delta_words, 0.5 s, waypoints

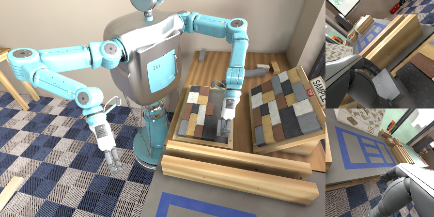R -228 551 381, 0 100 0, 33 0 -94, 96, tips 15 -12 123, 21 106 124, 4 106 125. L 210 637 558, 0 100 -1, 28 1 96, 67, tips 15 -5 125, 21 -87 125, 4 -88 125. Base. Camera 715, -7 67 74, 100 10 0

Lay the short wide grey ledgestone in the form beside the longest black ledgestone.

R left 1 up 1 away 1 tipaway 0 L down 20 close 15t501470496i500520498m500511498 B500500500
